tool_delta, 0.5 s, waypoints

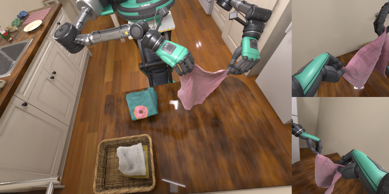R 76 416 398, 39 92 4, 65 -24 -72, 0, tips 15 49 121, 23 57 126, 3 55 126, -13 48 122, -28 51 109. L 259 507 425, -47 86 -18, -3 18 98, 0, tips 21 -47 121, 24 -57 126, 4 -49 122, -12 -50 121, -27 -52 109. Base. Camera 1556, -17 82 55, 98 20 0

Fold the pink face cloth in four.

R496496520503494530500t505526484i496477490m501488494r500500500l500501500 L488492485497488499500t499473484i496522490m500502499r500500500l500499500
